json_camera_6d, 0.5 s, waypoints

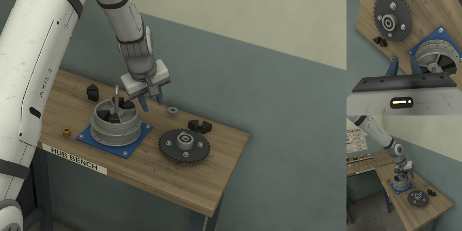R -56 -32 1128, 13 59 80, -89 42 -17, 33. Camera 1581, 11 -80 -59
{"arm": {"position": [-0.056, -0.032, 1.128], "rotation": [0.432, 0.688, -0.583, -0.893, 0.419, -0.167], "gripper": 0.033}}

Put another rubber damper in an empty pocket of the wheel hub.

{"arm": {"position": [-0.006, -0.040, 1.150], "rotation": [0.857, 0.228, -0.463, -0.429, 0.813, -0.394], "gripper": 0.033}}
